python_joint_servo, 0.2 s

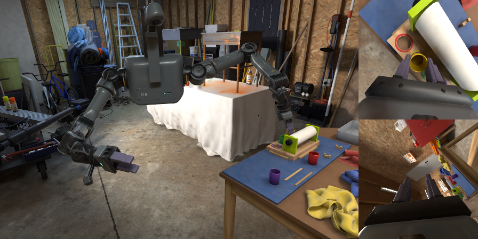R joints 48 24 -28 67 -46 18 -29, 717 -75 223, 48 88 0, -37 20 -91, 40. L joints 35 115 -64 103 -52 -5 -20, 255 729 89, 10 32 -94, 95 -30 0, 41. Torso joints 306. Base. Camera 1371 46 613, -94 6 -35, 7 100 -4
right.servo_j([0.835, 0.414, -0.495, 1.177, -0.796, 0.311, -0.503])
right.gripper.move(0.040)
left.servo_j([0.606, 2.006, -1.125, 1.799, -0.915, -0.084, -0.346])
left.gripper.move(0.041)
torso.move(0.306)
base.move(0.000, 0.000, 0.000)

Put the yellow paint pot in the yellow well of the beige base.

left.servo_j([0.597, 1.984, -1.152, 1.790, -0.882, -0.103, -0.345])
left.gripper.move(0.031)
base.move(0.000, 0.000, -0.001)
